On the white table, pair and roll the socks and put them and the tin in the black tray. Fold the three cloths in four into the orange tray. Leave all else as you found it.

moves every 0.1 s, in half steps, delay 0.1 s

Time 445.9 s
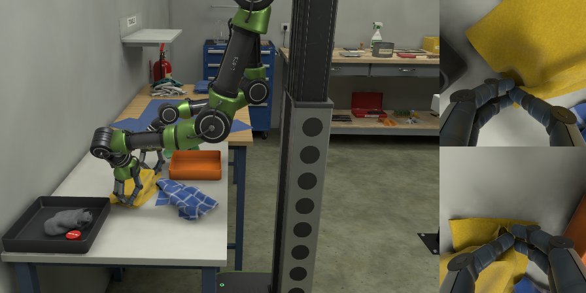C522 R437665605500600500593500538002t500490644i512510646m488510645e535591633 L427665546500600500571500571000t500509643i512490645m488493645e497588523

Rt500489501i500511501m500511501 Lt500511502m500488501
Rt500497501m500504501
Ri500501500 Li500498500
Rt500501500 Lt500502500m500499500
Rm500499500
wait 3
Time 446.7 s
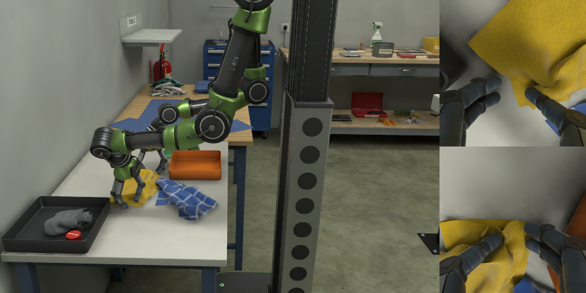C522 R437665605500600500593500538030t500476645i512523646m488523647e535591633 L427665546500600500571500571029t500524645i512477647m488477646e497588523

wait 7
Lt500499500
hold
hold
hold
hold
R502498500 L502498500
R502496500 L502496500
R502490500 L502490500
R502482500 L502484500
R500476500 L502478500
R500472502500498500500 L502474498
R498470506500494500500 L502470496500496500500
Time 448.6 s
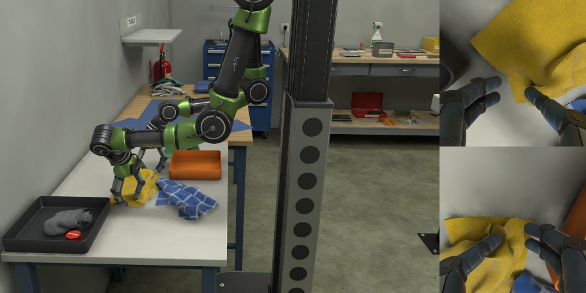C522 R437662605500600500592500538030t500476645i512523646m488523647e536591633 L427662546500600500571500571029t500524645i512477647m488477646e498588523

R494466510500488500500 L502470490500490500500
R490466518500480500500 L498468482500482500500
R486464524500474500500 L496466474500476500500
R484466530500468500500 L496464470500472500500
R483464532500466500500 L495464468500468500500
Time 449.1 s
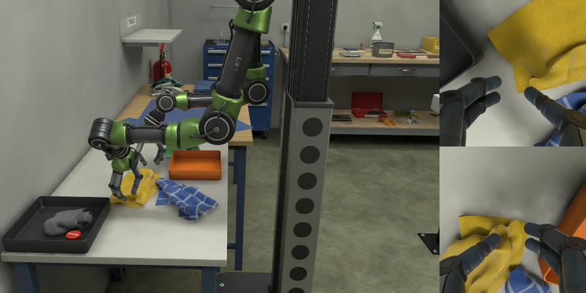C522 R435655608500600500587500549030t500476645i512523646m488523647e535591632 L426656543500600500563500578029t500524645i512477647m488477646e500589522

R481464532500464500500 L495464466500466500500
R481464532500464500500 L495464464500466500500
R481464532500464500500 L495464464500468502500
R483466532500464500500 L495464466500468502500
R482468528500468500500 L498468470500470500500
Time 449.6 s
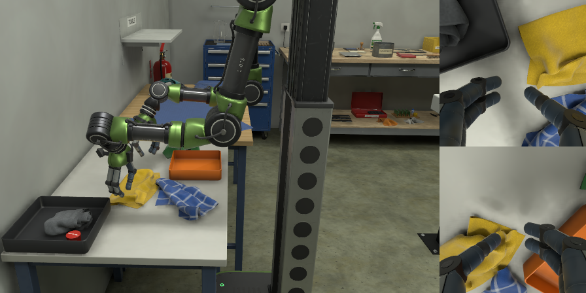C522 R431648615500600500571500570030t500476645i512523646m488523647e530592631 L425648535500600500542500591029t500524645i512477647m488477646e504590520

R486474524500472500500 L498472474500474500500
R490480518500482500500 L500480482500482500500
R496488512500488500500 L500488488500490500500
hold
L500498498500498500500
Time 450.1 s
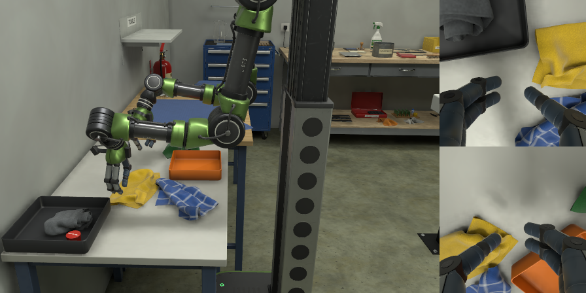C522 R428643620500600500559500581030t500476645i512523646m488523647e525592630 L424644531500600500528500596029t500524645i512477647m488477646e506590519

hold
L502498500
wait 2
R500500496t500505500i500495500m500494499 L500500502500498500500t500495500i500505500m500505500
R498504494500498500500 L498502506500496500500
R494510484500494500500m500494500 L492510518500488500500t500495500i500505500
R488516474500488500500t500505500i500495500m500495500 L484516528500482500500t500495500i500505500m500505500
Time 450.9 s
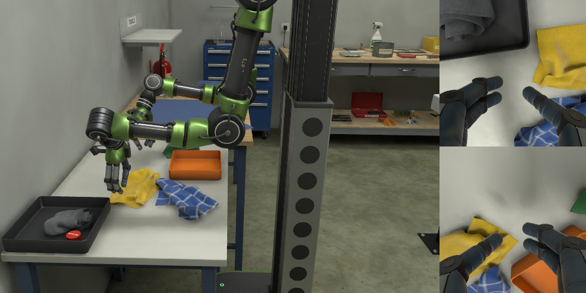C522 R428644619500600500558500581022t500480645i512519646m488519646e524592630 L424644531500600500526500597022t500520645i512481647m488481646e505590519

R481522462500484500500t500505500i500495500m500495500 L479524540500474500500t500495500i500505500m500505500
R475528456500480500500m500495500 L473528546500468502500t500495500i500505500
R471532450500478500500t500505500i500495500m500495500 L471532552500464502500t500495500i500505500m500505500
R473534450500478500500t500504500i500495500 L469532553500462502500i500504500m500505500
R473532450500478500500t500505499i500496499m500496499 L471532550500462502500t500497499i500502499m500502499
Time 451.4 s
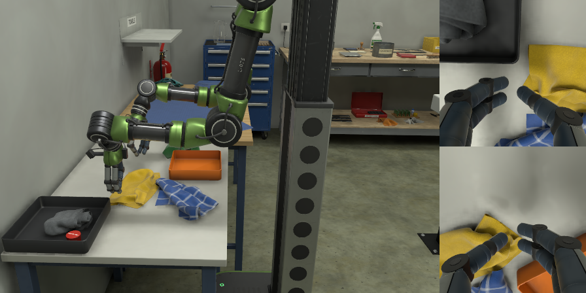C522 R423650610500600500547500588009t500486645i512513647m488512647e516591630 L418650540500600500505500600008t500513646i512488647m488487647e503590521

R477532456500480500500t500502500i500498500m500499500 L473532546500466502500t500492497i500506498m500506498
R479534464498482500500t500505499i500497499m500496499 L477534538500472502500t500498499i500502499m500501499
R484536474498484502500t500499500i500501500m500501500 L480534530500478502500t500495498i500504499m500504499
R488536484498486502500i500500501m500501500 L484536520500482502500t500494497i500505498m500505498
R492536490500488502500t500498501 L488536514500486500500t500503501i500498501m500499501
